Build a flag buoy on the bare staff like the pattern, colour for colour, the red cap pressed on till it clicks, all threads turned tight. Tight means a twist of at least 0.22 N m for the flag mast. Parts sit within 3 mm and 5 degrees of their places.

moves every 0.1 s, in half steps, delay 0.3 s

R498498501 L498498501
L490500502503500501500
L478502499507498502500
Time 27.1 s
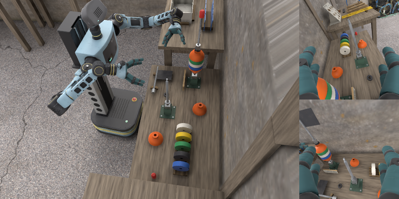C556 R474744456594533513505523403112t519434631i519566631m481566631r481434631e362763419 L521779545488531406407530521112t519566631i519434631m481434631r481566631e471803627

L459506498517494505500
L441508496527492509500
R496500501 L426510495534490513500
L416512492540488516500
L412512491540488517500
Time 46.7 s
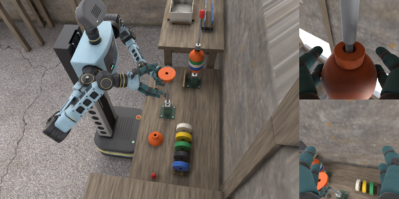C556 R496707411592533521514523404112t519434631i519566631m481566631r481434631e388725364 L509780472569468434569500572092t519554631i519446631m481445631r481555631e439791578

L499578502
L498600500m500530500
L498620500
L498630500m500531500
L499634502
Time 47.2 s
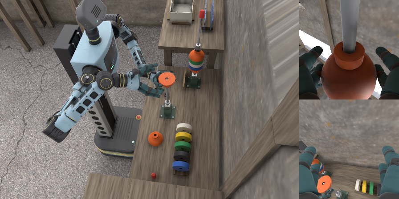C556 R496707411592533521514523404112t519434631i519566631m481566631r481434631e388725364 L509793473569468434569500572092t519554631i519446631m481445631r481555631e442791577

L498634500r500470501
L498632500
L498614500m500532500
L499592502
L499562502
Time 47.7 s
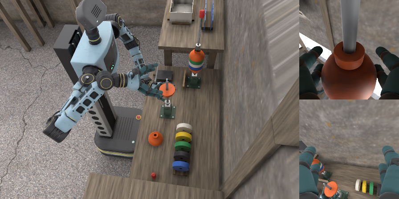C556 R496707411592533521514523404112t519434631i519566631m481566631r481434631e388725364 L509821472568468435569500572092t519554631i519446631m481445631r481555631e447794568

L499542502t500506500i500494500m500526503r500475503
L499524502t500512500i500488500m500519507r500483507
L500512502m500517507r500485507
L500506500m500515506r500486506
Lm500513504r500487504
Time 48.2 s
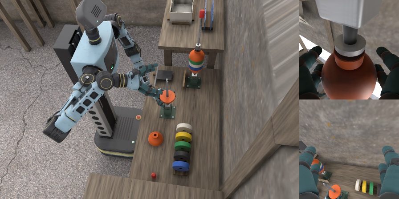C556 R496707411592533521514523404112t519434631i519566631m481566631r481434631e388725364 L509838472568468434569500572098t519557631i519443632m481445631r481555631e449797554

Lm500511503r500489503
Lm500509502r500490503
Lm500507502r500492502
R500502502 L499500502m500505501r500493502
R506512499503502503500 L487500514m500503500r500495501
R513524495506504507500 L472500528m500501500r500497500
R524544488512508515500 L449498550m500500499r500498499
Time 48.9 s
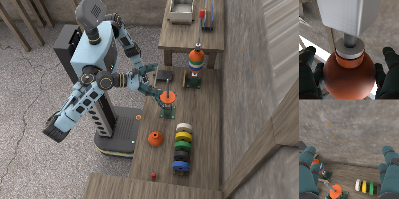C556 R496707411592533521514523404112t519434631i519566631m481566631r481434631e388725364 L509839473568468434569500572112t519566631i519434631m481444635r481558635e449798552

R533560483518514520500 L431498567m500498499r500500499
R540580477523520525500 L421496580502500500500m500494498r500504498e453488582
R545596474525524527500 L424492581506500499500m500492497r500509497
R545608468527526526500 L443480576518500499500m500492497r500508497
R543618466527528526500 L464466569532500498500r500506498
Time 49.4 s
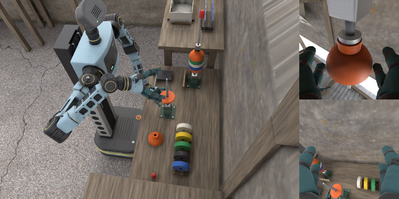C556 R500713408590539520508530405112t519434631i519566631m481566631r481434631e390724363 L502839479569469434569500572112t519566631i519434631m481443635r481556634e445797560

R539622467526528522500 L486454559542502495500
R535624466524528521500 L501450551546504494500
R531626467523528519500 L512444547546506492500
R526628464523530519500 L520440545546506492500r500501500
R522628465523530517500 L525438543545508491500
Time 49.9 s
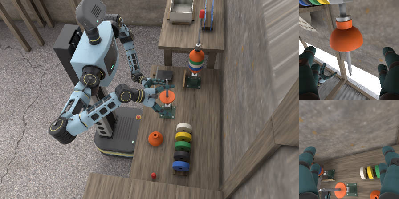C556 R509737402584552513484547413112t519434631i519566631m481566631r481434631e396725362 L491835494569481430569488571112t519566631i519434631m481435631r481565631e437789582

R516630467522530515500 L529436542545510491500
R512630468522530515500 L533434541545510489500
R510630466522532515500 L535432541545512489500
R506630467522532515500 L537432540544512487500
R504632468522532513500 L540432537544514487500
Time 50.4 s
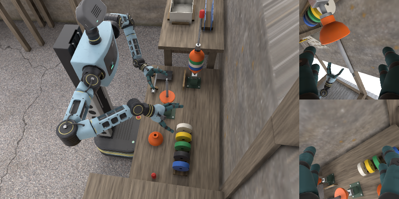C556 R516765394579561506460558429112t519434631i519566631m481566631r481434631e402728360 L495823504565503424571461559112t519566631i519434631m481434631r481566631e438771600

R500632469524532512500 L542432537542514487500
R498632468524534512500 L542434537542516487500
R494630469524536512500 L540436537542516487500
R490630469524538512500 L540438535542518485500
R489624472526538512500 L542440535542518485500
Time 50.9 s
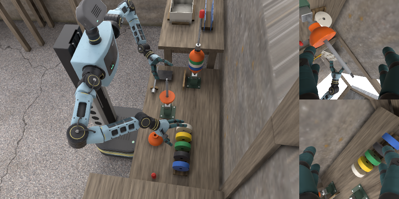C556 R518794387573569500440563451112t519434631i519566631m481566631r481434631e409735360 L504809513559524423571439535112t519566631i519434631m481434631r481566631e443750610

R489620472526538512500e533546508 L542442535542518485500
R487612474526538512500e532542511 L539444533542518487500e509422496
R486608477524538512500e532544512 L537448532542520487500e516418490
R486606477521536511500e529546515 L536452528540520488500e519424485
R486602479519530510500 L535454524540522488500e513440486
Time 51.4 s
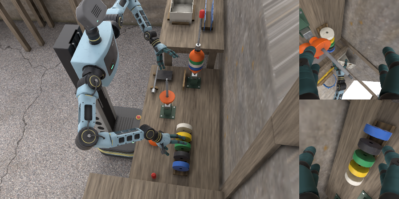C556 R516822380565576495425563482112t519434631i519566631m481566631r481434631e416745361 L513796520552543426567426503112t519566631i519434631m481434631r481566631e445731612

R489588482514520505500 L534456527538522488500e506460490
R493566487507512502500 L532456529536520489500e500476494
R494538493 L529458532527514491500e494492500
L523462527517508494500
L515474519
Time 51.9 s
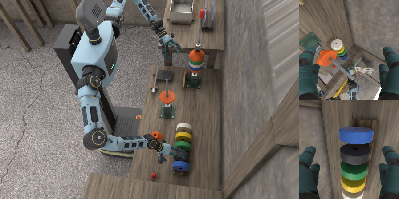C556 R514845375557582493419558511112t519434631i519566631m481566631r481434631e422755364 L521786527545561435558424470112t519566631i519434631m481434631r481566631e447716609

hold
hold
hold
hold
hold
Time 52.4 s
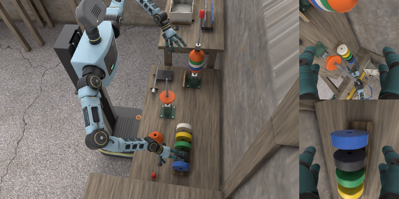C556 R513850374557582492419557513112t519434631i519566631m481566631r481434631e423757365 L526780532544567440552427456112t519566631i519434631m481434631r481566631e446715609

hold
hold
R498498500
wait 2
R508514498
R518532497
R531552494498498500500
R538562494
R537558493
R534550495498500500500
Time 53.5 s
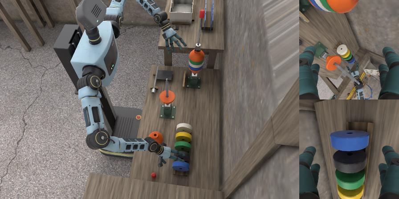C556 R514852374557582492419557513112t519434631i519566631m481566631r481434631e424759366 L526780532544567440553427456112t519566631i519434631m481434631r481566631e446715609

R528540495
R524534498
R516522498
hold
hold
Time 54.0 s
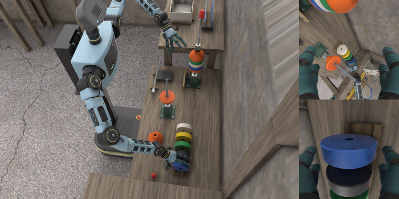C556 R522864373556582492419557512112t519434631i519566631m481566631r481434631e434767374 L526780532544567440553427456112t519566631i519434631m481434631r481566631e446715609

Rt500505500i500495500m500495500r500505500
hold
Rt500505500
Rt500504500i500496500m500496500r500504500
Rt500501500i500499500m500499500r500501500
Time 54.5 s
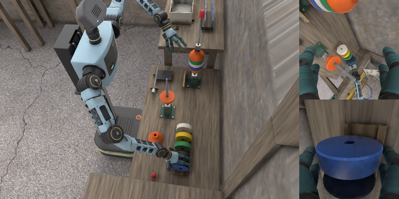C556 R525867372556582492419557512112t519435631i519565631m481565631r481435631e437769377 L526780532544567440553427456112t519566631i519434631m481434631r481566631e446715609

Rt500509502i500486503m500486503r500514503
Rt500522502i500466502m500467502r500533502
Rt500534500i500449496m500450496r500550496
R498496500t500532500i500451496
R498480500t500525502i500460500m500484498r500516498
R498460500t500516502i500472502m500513503r500487503
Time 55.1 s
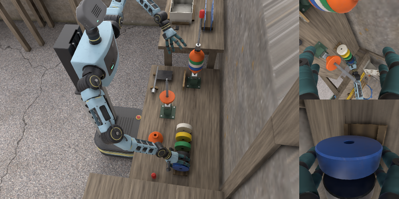C556 R525867372556582492419557512098t519443632i519557632m481548634r481452634e437769377 L526780532544567440553427457112t519566631i519434631m481434631r481566631e446715609

R498428499t500510501i500481502m500527504r500473504
R498406500t500507501i500487502m500528502r500472502
R498406500t500505501i500491502m500522500r500477500e476446461
R498424500t500503501i500494501m500517499r500483499
R498454500t500502501i500496501m500512499r500488499
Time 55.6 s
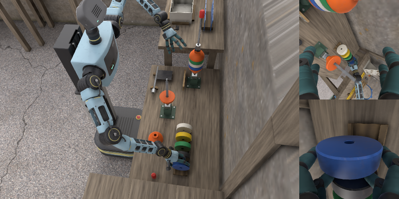C556 R524861372556582491419557512098t519444632i519558632m481526634r481474634e434766374 L526780532544567440553427456112t519566631i519434631m481434631r481566631e446715609

Rt500502501m500508499r500492499
Rt500506502i500490502m500499500r500501500
Rt500512502i500481502m500488501r500513501
R498498500t500520502i500469502m500474500r500526500
R498494500t500523502i500463501m500472499r500528499
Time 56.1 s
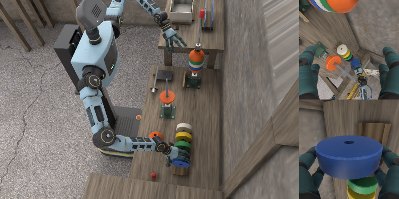C556 R524847372556582491419557512100t519442631i519558632m481551633r481448633e430758368 L526780532544567440553427457112t519566631i519434631m481434631r481566631e446715609

R499480502502500500500t500521501i500466500m500482498r500518498
R501460504506500499500t500515501i500475501m500501499r500499499
R502432510516498498500t500511501i500482502m500514500r500486500
R507408519526494495500t500507501i500486502m500519501r500481501
R509394529536492495500t500505501i500490502m500517500r500483500
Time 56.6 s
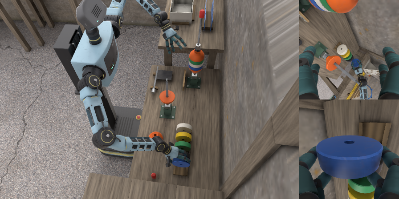C556 R524846372556582492419557512097t519444632i519558632m481526633r481474633e430758367 L526780532544567440553427456112t519566631i519434631m481434631r481566631e446715609

R509388537542490495500t500504501i500492501m500514499r500486499
R509386549547490496500t500503501i500494501m500510499r500490499
R507386560549488498500i500495501m500508499r500492499
R504386571551488497500t500502501i500496501m500506499r500494499
R502388580549488500500t500502500
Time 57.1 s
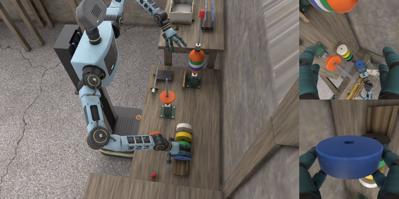C556 R526828377558581509419556520099t519443631i519558631m481545633r481455633e425749363 L526780532544567440553427457112t519566631i519434631m481434631r481566631e446715609

R498392589549488500500t500506501i500491502m500497500r500503500
R496398596548486500500t500510501i500485502m500490501r500510501
R489406604548486502500m500491501r500509501
R487412609546486503500t500507501i500488502m500496500r500503500
R481418612547486505500t500505501i500491502m500503500r500497500
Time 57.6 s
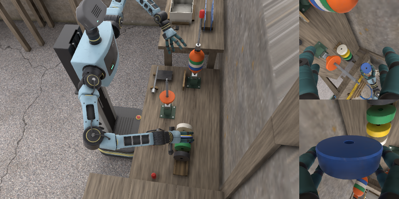C556 R527804392557572540418547532100t519443631i519559631m481553632r481447632e422744361 L526780532544567440553427456112t519566631i519434631m481434631r481566631e446715609

R480424615547484505500t500503501i500493501m500506499r500494499
R475432620547484505500i500494501m500507499r500494499
R473438622545484505500t500502501i500495501r500495499e520510505
R468444626545482505500i500496501m500504499r500496499
R466450626545480507500t500502500m500503499r500496499
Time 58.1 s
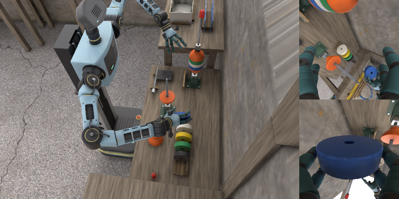C556 R524785415550555567413533538099t519443631i519559631m481548633r481452633e422744361 L526780532544567440553427456112t519566631i519434631m481434631r481566631e446715609

R464458625547480507500i500497501
R465466620547480507500t500503500i500496501r500499500
R463474615545478507500m500501500r500499500
R464480610543478508500t500502501i500496501m500501500
R463488606539478507500
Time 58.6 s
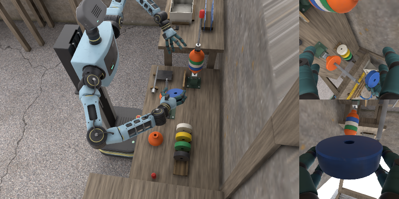C556 R517773442538531587408517534100t519442631i519559631m481554632r481446632e427747363 L526780532544567440553427456112t519566631i519434631m481434631r481566631e446715609

R465496598534480506500i500497501m500501500r500499500
R473512571522486505500t500502500
R482526542t500504500i500494501m500498500r500502500
R490524519t500505501i500490502m500494501r500506501
R493514506502500500500i500492502m500496501r500504501
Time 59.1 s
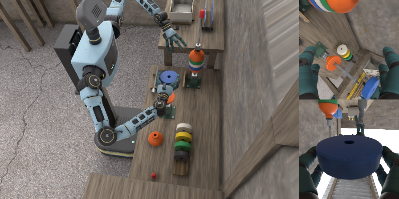C556 R510769466522504597403503522100t519442631i519559631m481555631r481445632e434760370 L526780532544567440553427456112t519566631i519434631m481434631r481566631e446715609

R496504501t500503501i500494501m500499500r500501500
Ri500495501m500502500r500498500
Ri500496501
Rt500502501m500503500r500498500
Rr500498500
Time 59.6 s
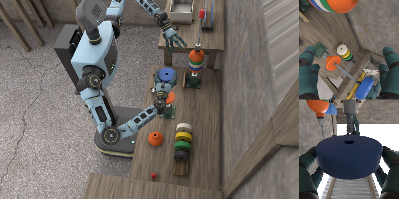C556 R508772472519499598402500519099t519443631i519558631m481552632r481448632e435765373 L526780532544567440553427457112t519566631i519434631m481434631r481566631e446715609

Rt500502500
R497500497t500505500i500491501m500496500r500504500
Rt500509501i500486502m500490501r500510501
Rt500510501i500485502m500489501r500511501
Rt500507502i500489502m500496501r500504501
R498498500t500505501i500492502m500502500r500498500
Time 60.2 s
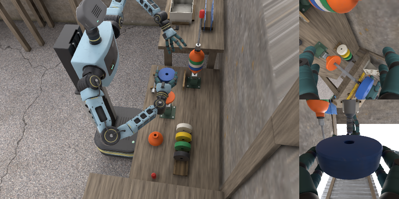C556 R508772472519499598402501519100t519443631i519558631m481554632r481446632e435765373 L526780532544567440553427457112t519566631i519434631m481434631r481566631e446715609

Rt500504501i500493501m500506499r500494499
R498504500t500503501i500495501m500506499r500493499
R496516499502500500500t500502501i500496501m500506499r500494499
R496530499502500501500
R496538499i500497501
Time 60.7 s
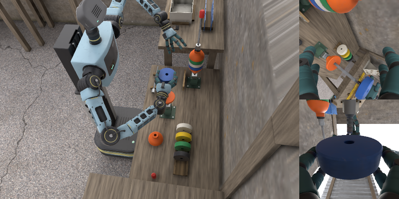C556 R508773472519499598402500519099t519443631i519558631m481548633r481452633e435765373 L526780532544567440553427457112t519566631i519434631m481434631r481566631e446715609

R498542499t500502500m500502499r500498499
R498542499t500503500i500494501m500499500r500501500
R498542499t500504500i500492501m500498500r500502500
R498542500i500494501r500501500
R498550500t500503501i500495501m500500501
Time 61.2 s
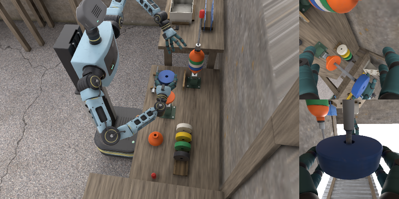C556 R507779472519498598402500519100t519442631i519559631m481554632r481446632e434768374 L526780532544567440553427457112t519566631i519434631m481434631r481566631e446715609

R498560500i500496501m500501500r500499500
R498580499t500502501m500502500r500498500
R498600499i500497501
R498614499m500502500r500498500
R498620500
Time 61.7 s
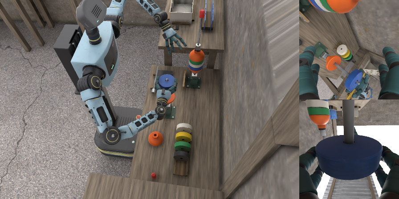C556 R507789472519498598402500519100t519442631i519558631m481553632r481447632e434772377 L526780532544567440553427457112t519566631i519434631m481434631r481566631e446715609

R498610500
R498588500t500503500i500494501m500498500r500502500
R496564499t500505501i500492502m500495501r500504501
R498542499i500491502r500505501
R498526499t500502501i500496501m500499500r500501500
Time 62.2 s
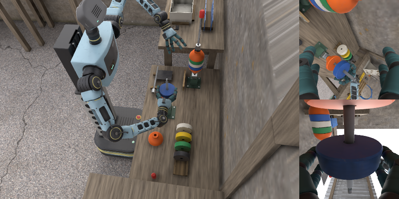C556 R507812472519498598402500519100t519442631i519559631m481556632r481445632e434782387 L526780532544567440553427457112t519566631i519434631m481434631r481566631e446715609

R498514499t500499500i500501500m500503499r500497499
R498506500t500498500i500503500m500506499r500494499
Rt500496500i500505500m500507500r500493500
Rt500492500i500507500m500510500r500490500
R500500498m500508500r500491500
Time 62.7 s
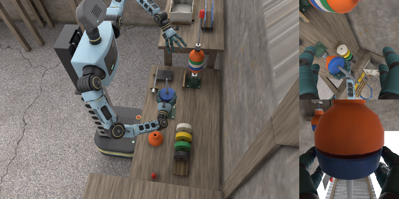C556 R507822472519498598402500519100t519442631i519558631m481553632r481447632e435785391 L526780532544567440553427457112t519566631i519434631m481434631r481566631e446715609

Rm500506499
Ri500501500r500497499
hold
R496498491t500501500
R491498473m500501500
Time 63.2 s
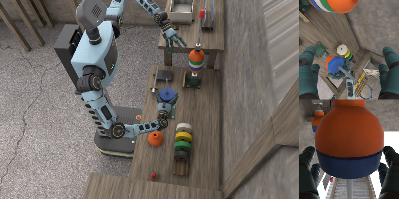C556 R507823472519499598402500519112t519433631i519566631m481564632r481435632e436785392 L526780532544567440553427457112t519566631i519434631m481434631r481566631e446715609

R486498446
R482498420
R480500404498500500500
R482500404492500500500
R487502419482500501500
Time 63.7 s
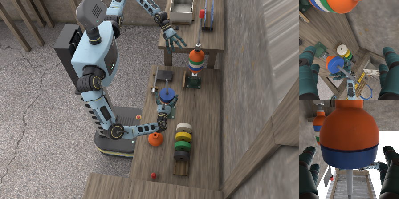C556 R506823466520499598402500520112t519434631i519567631m481566631r481434631e434784390 L526780532544567440553427457112t519566631i519434631m481434631r481566631e446715609

R494504444469500502500e494454454
R501504463461500502500
R507506471454500499500
R510510475452500498500
R512512474451500496500
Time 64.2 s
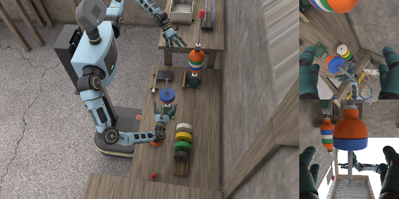C556 R504823449520511597402501520112t519434631i519567631m481566631r481434631e430778380 L526780532544567440553427457112t519566631i519434631m481434631r481566631e446715609

R514514476453502493500
R517516477455502493500
R518518481454502491500
R520520482452504492500
R521522484452504490500
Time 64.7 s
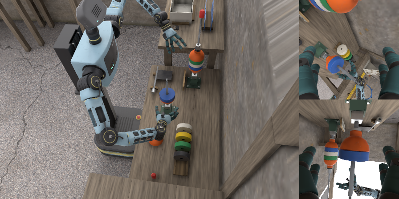C556 R506827444521543588402510518112t519434631i519567631m481566631r481434631e431768373 L526780532544567440553427457112t519566631i519434631m481434631r481566631e446715609

R521524486454506489500
R522524488454508489500
R523526492454508489500
R525526494454510489500
R526526495456510489500
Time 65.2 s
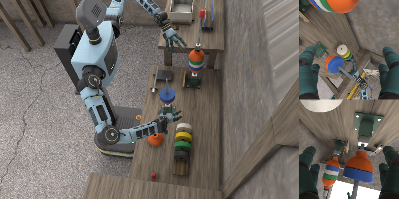C556 R511833440527569567404523515112t519434631i519567631m481566631r481434631e435761371 L526780532544567440553427457112t519566631i519434631m481434631r481566631e446715609

R524526498456512489500
R524526498456514489500
R523526500456518489500
R523526502456520489500
R522526505456522491500
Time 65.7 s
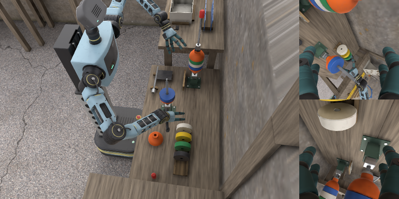C556 R517839438537584540407535512112t519434631i519567631m481566631r481434631e442758373 L526780532544567440553427457112t519566631i519434631m481434631r481566631e446715609

R522526505456522491500
R519524503463520493500
R515524502472516495500
R510518499483512496500
hold
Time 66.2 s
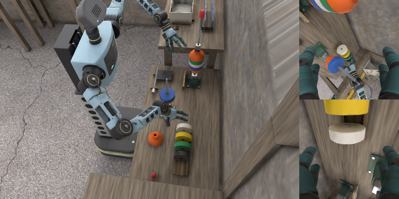C556 R522845438547588506412546512112t519434631i519567631m481566631r481434631e449764381 L526780532544567440553427457112t519566631i519434631m481434631r481566631e446715609

hold
R498500499498500500500
R498500500
hold
hold
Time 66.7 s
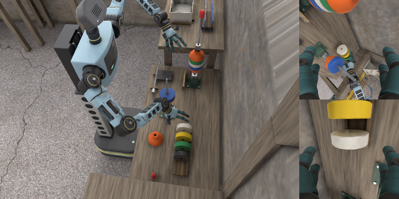C556 R524848438549587494414549513112t519434631i519567631m481566631r481434631e453768387 L526780532544567440553427457112t519566631i519434631m481434631r481566631e446715609

R508516498
R517534496
R528556495500502500500
R531566494
R531564494
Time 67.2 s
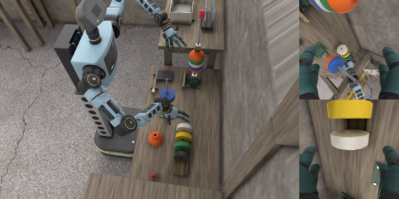C556 R525849438548587494414549512112t519434631i519567631m481566631r481434631e453769388 L526780532544567440553427457112t519566631i519434631m481434631r481566631e446715609

R528556495500500500500
R524546496
R519536495
R512524497
hold
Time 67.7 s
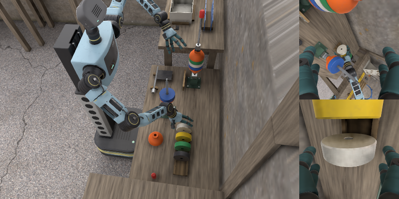C556 R532863437548588493413548513112t519434631i519567631m481566631r481434631e456774397 L526780532544567440553427457112t519566631i519434631m481434631r481566631e446715609

hold
Rt500506500i500494500m500495500r500505500
hold
Rt500505500i500495500r500505500
Rt500504500i500495500m500496500r500505500
